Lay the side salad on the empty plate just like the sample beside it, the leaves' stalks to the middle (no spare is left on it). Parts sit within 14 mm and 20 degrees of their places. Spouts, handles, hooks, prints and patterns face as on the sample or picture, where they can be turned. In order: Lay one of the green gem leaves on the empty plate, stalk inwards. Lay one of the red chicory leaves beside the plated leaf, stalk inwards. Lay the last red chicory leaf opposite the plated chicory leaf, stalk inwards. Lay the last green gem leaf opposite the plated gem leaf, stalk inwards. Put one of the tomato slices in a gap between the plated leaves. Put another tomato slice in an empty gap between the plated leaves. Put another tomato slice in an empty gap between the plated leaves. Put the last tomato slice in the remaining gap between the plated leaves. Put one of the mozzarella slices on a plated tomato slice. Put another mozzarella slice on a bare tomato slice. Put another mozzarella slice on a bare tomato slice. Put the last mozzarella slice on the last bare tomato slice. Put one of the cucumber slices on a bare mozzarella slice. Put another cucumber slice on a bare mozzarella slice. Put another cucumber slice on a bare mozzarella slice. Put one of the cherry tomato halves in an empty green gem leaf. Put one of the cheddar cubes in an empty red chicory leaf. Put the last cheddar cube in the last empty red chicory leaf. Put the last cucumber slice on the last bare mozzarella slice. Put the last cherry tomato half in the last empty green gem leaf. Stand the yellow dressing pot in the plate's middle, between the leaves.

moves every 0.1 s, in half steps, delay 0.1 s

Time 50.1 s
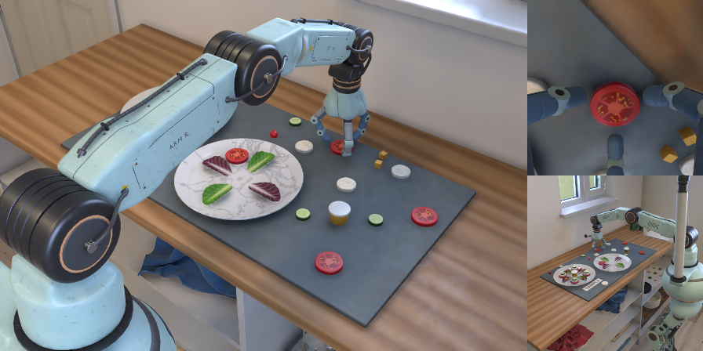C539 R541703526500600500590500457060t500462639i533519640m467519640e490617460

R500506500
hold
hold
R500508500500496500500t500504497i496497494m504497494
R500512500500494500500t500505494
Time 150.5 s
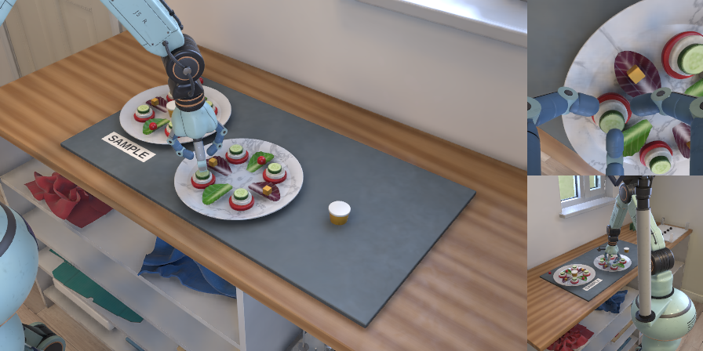C539 R463694504505600506595497468034t500475632i522512633m478512632e411562478

R486500628500486500500
R488500623500486500500
R489500625501486499500
R489500628501486499500
R488500626501486499500
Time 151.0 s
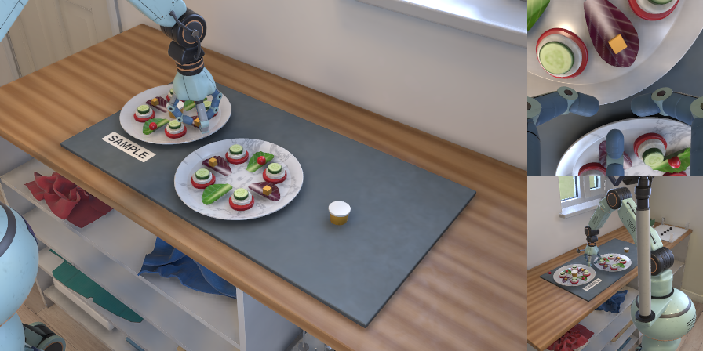C539 R459694538505600506598496481035t500474632i522512633m478513632e409570494

R486500628501486499500
R488500626501486499500
R488500623503486500500
R488500623503486500500
R488500626501486499500
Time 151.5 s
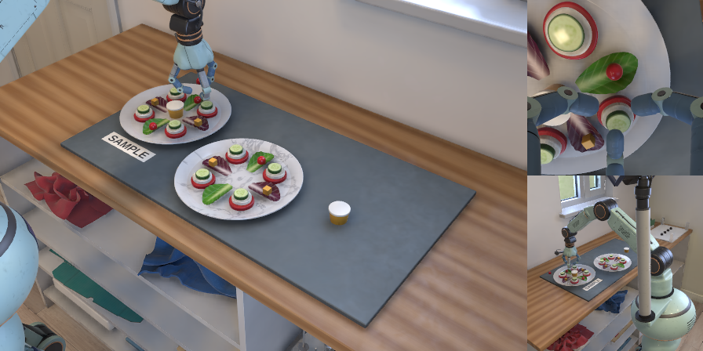C539 R456694573505600506600495495035t500474632i522512633m478513632e407585511

R489504616501486499500
R492508605501488499500
R495518575501492499500
R497526547501494499500
R501518523
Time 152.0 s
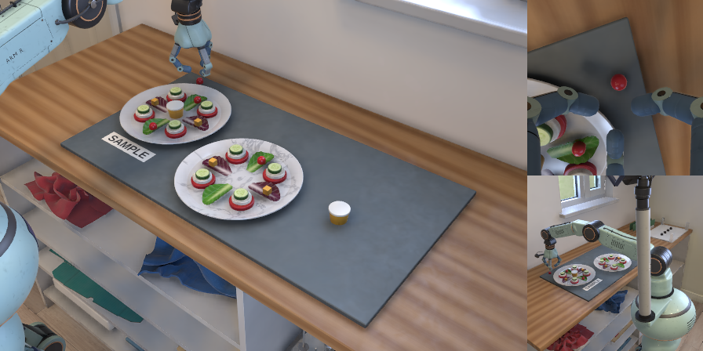C539 R453696602504600506600495506035t500474632i522512633m478513632e406615526

hold
hold
hold
R500512500t500503500i497499500m503498500
R499526501501500501500t500503499i497498498m503499499
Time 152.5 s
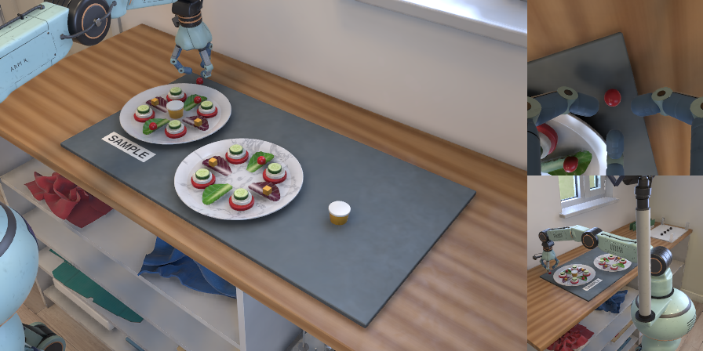C539 R453699605505600507600495508035t500474632i522512633m478513632e406622527

R499532501t500503500i498499500m503499500
R500526500t500502499i498499499m502499499
R500520500t500499501i501500501m499500501
R500512500t500501499i497499499m502498499
R500506500t500499500i500500501m500500501
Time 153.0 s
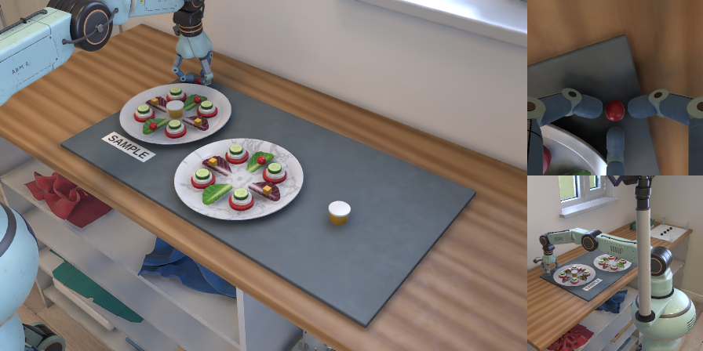C539 R452705605504600508600495507028t500478632i519511632m481511632e406626527

Rt500500501
Rt500500501
hold
Rt500505500i496497500m504497500
Rt500505500
Rt500505500i495497500m504497500
Rt500504500i495498500m505498500
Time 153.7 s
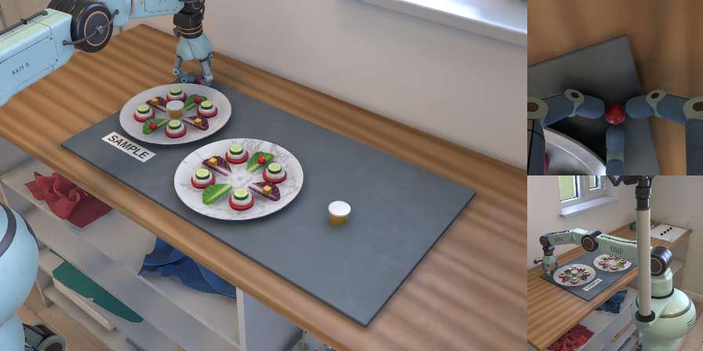C539 R452706605504600508600495507024t500480633i518510633m482510633e406626527

Rt500504500i495498500m505498500
Rt500504500i495497500m505498500
Rt500504500i499499500m500499500
R500502500t500501498i497498497m503498497
R500502500t500502497i495497495m504497496
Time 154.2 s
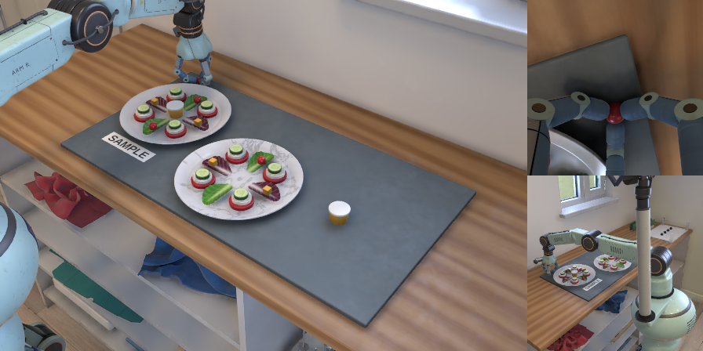C539 R452706605504600508600495507013t500485634i513507634m487508634e406626527

R500494500i495497496
R501480499
R501464493
R504452479500502500500
R508454447500504500500
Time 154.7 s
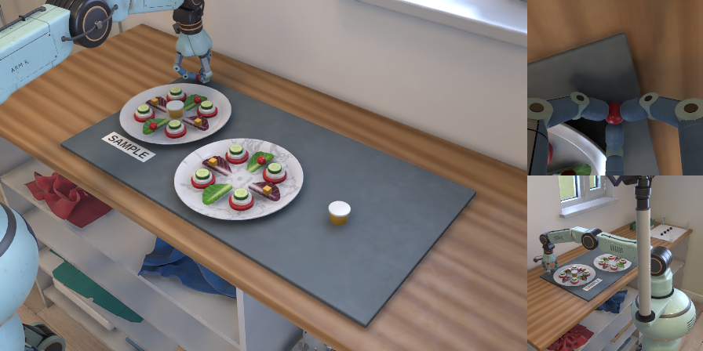C539 R453702605504600508600495507014t500484633i512507633m487507633e406622527

R512464418500506500500
R516476396500506500500
R517490384499506501500
R517498381499508501500
R517500381497508500500
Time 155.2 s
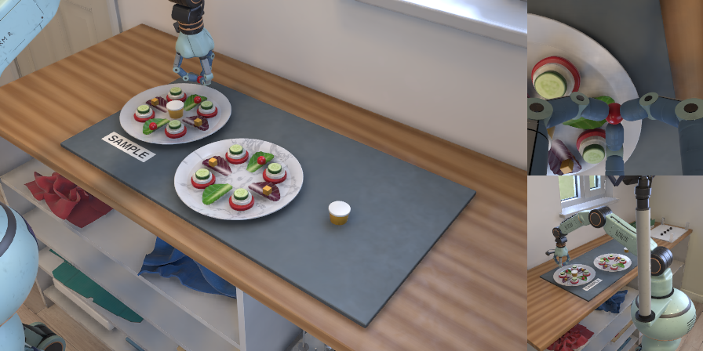C539 R456693585505600508600495503014t500484633i512507633m487507633e407590514

R516502378497506500500
R518502379499506501500
R518502379499508501500
R517502381497508500500
R518500379497508500500
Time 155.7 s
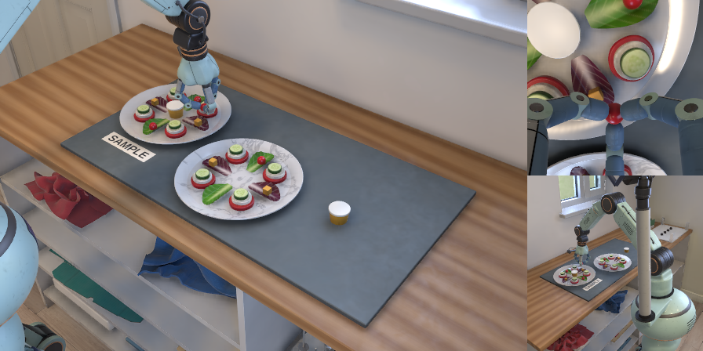C539 R461693548506600508600495495014t500484633i512507633m487507633e410574498

R519500381499508501500
R519500381499506501500
R518500379497506500500
R516500378499508499500
R517502381500508500500
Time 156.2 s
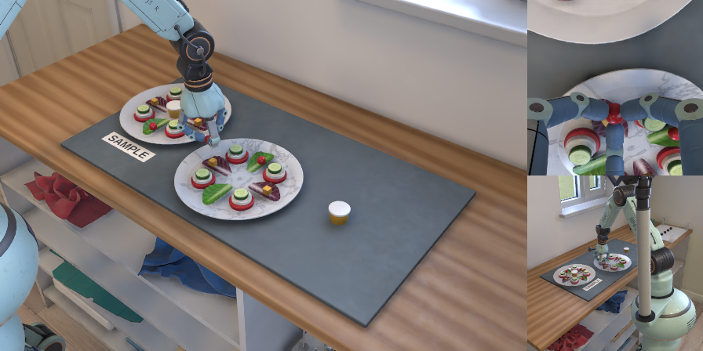C539 R466693515506600507599495489014t500484633i512507633m487507633e412565483

R517502386499506501500i496497497m505499497
R517502395497506500500
R513508419499506499500
R508514445
R505512472
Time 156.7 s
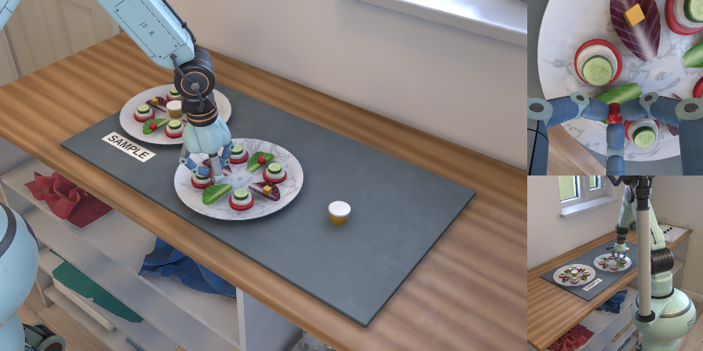C539 R470694488506600507598495483014t500485633i513507633m487508633e415562469

hold
hold
hold
Rm503497498
R500504500
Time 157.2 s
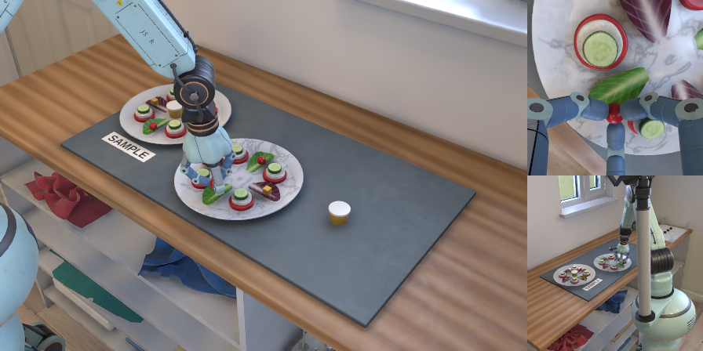C539 R471696482507600506598495482014t500484633i513507633m488508632e416563468

R500514500
R499522501
R500524503
R500520500
R500514500
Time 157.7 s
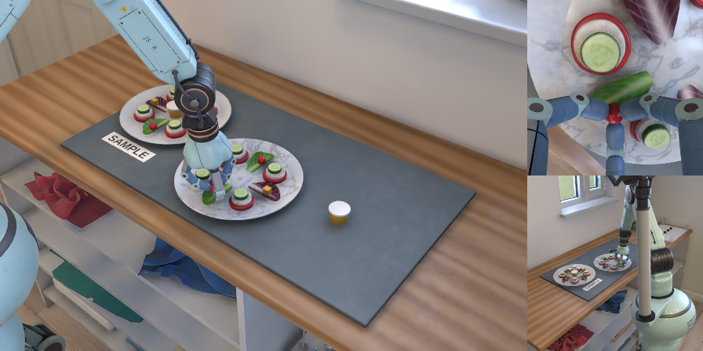C539 R471700482507600506598495482014t500484633i512507633m487507633e419565469

R500508500
hold
R500502500
hold
hold
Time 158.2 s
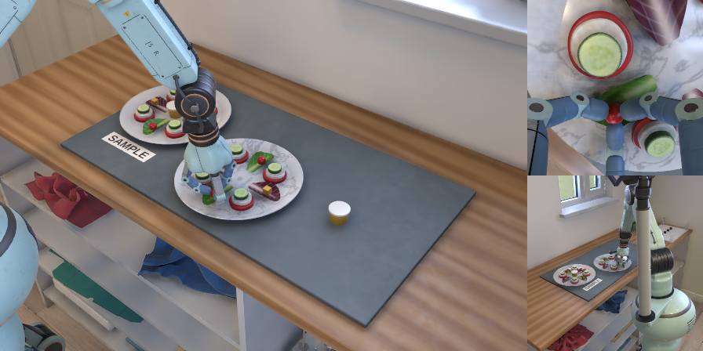C539 R471702482507600506598495482014t500484633i512507633m487507633e420566469

R500500500t500501499i497499498m502499499
R500498500t500501500i499500500m501500500
Rt500498500i502501500m498501500
Rt500496500i504502500m497502500
R500494500
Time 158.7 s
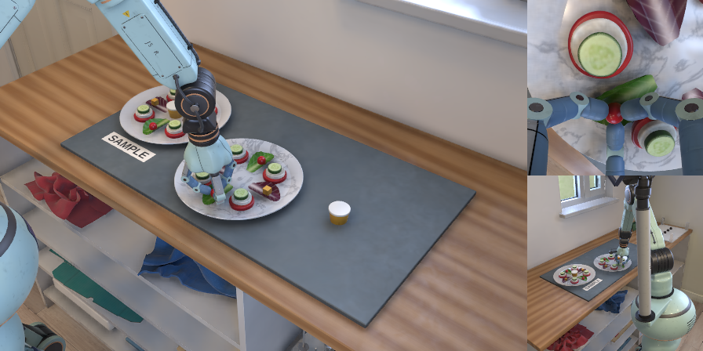C539 R471701482507600506598495482014t500484633i513507633m487508633e420566469

R500488500t500498500i503502500m497501500
R500480500
R500478500
R500486500
R500494500499500501500
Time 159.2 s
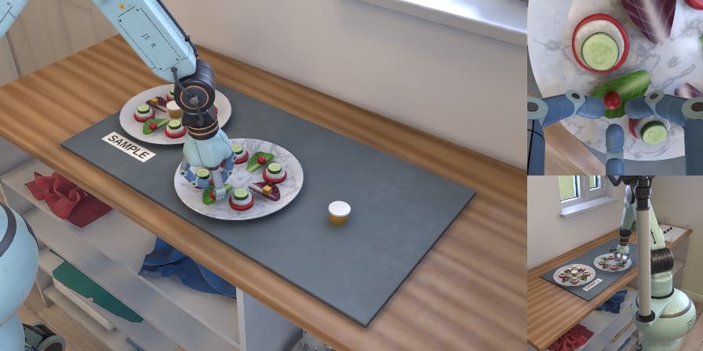C539 R471697482507600506598495482022t500481633i517509633m483509633e417564468

hold
hold
R500486500t500495500i505503500m495503500
R507474498t500486502i513508502m487508502
R537480491t500486503m488508503
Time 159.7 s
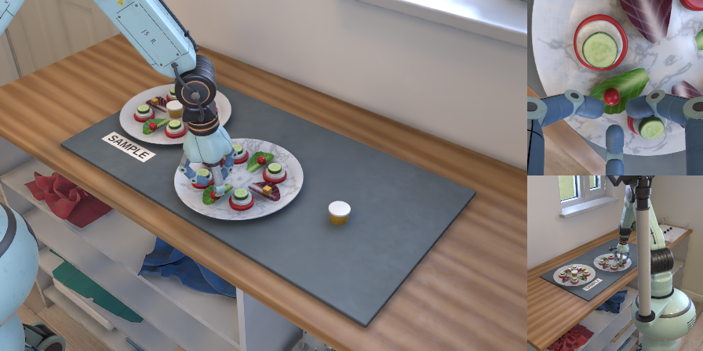C539 R471695482506600506598495482027t500478633i519511633m481510633e416563468

R573490481499500501500i509505502
R597498473497500503500
R611500470497502503500
R614500470497502503500m499500500
R617498470496500502500
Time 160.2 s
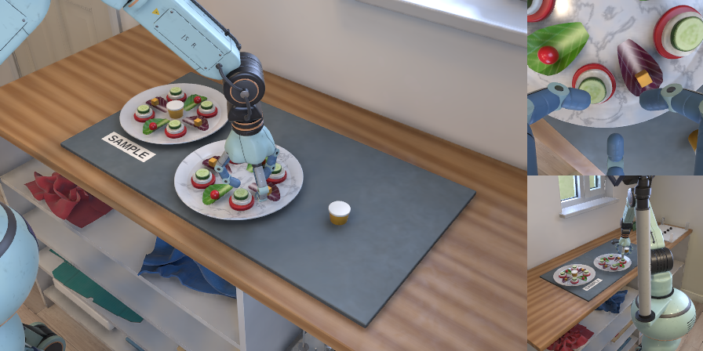C539 R491693477504600504598497481052t500466636i529517635m471517636e425571465

R618500469496500502500
R614500470496500502500
R608500473496500502500
R598502475497500500500
R573508481499500499500
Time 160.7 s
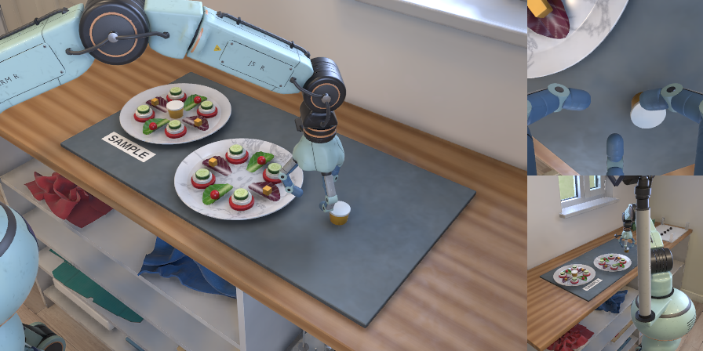C539 R525693468499600501598501481052t500466636i530517635m470517636e443597460

R549512489499500499500
R524508495
hold
hold
hold
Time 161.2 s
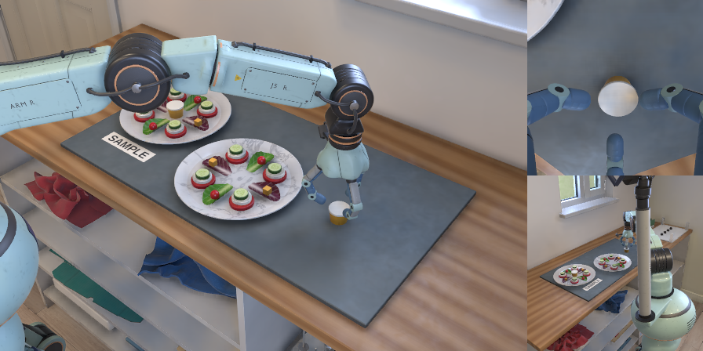C539 R534695466500600500598500482052t500466636i530517635m470517636e449616458

R503512506
R503524508
R503532506
R501532501
R501526501
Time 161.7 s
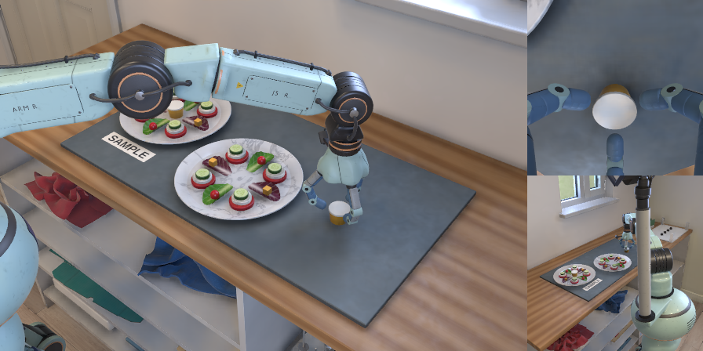C539 R534701467500600500598500481052t500466636i530517635m470517636e449620458

R501514501
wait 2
R500500500
hold
Rt500505497i496498497m504498497
hold
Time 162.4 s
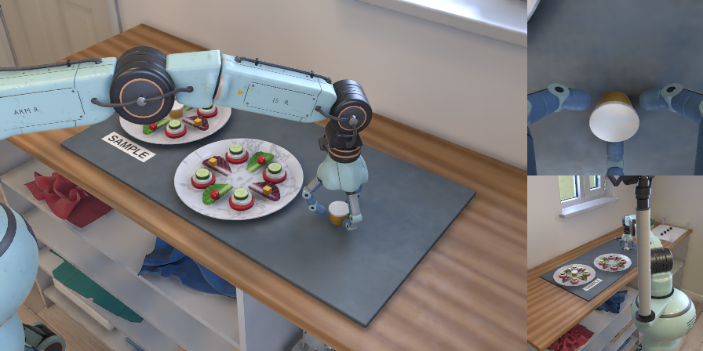C539 R534703467500600500598500481052t500466636i530517635m470517636e450622458

Ri496498498
Ri496498499m503498499
Ri496497500m505497500
Rt500501500i496497500
Rt500497501i496498500m504497500
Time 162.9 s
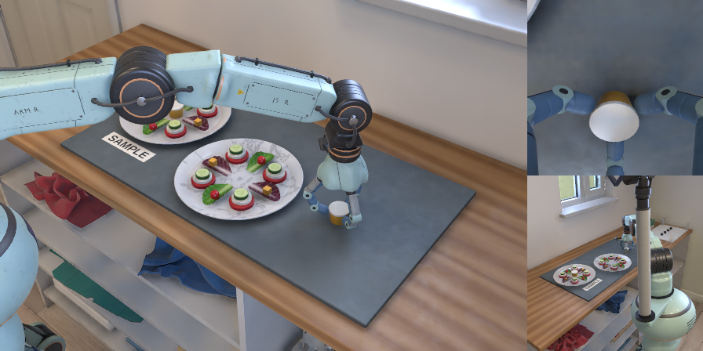C539 R534703467500600500598500482041t500471633i524514632m475514633e450622458

Rt500502499i499500499m501499499
Rt500505499i497499498m503498498
Rt500506498i497499498m504499498
R500498500i496498498m504498498
R500490500
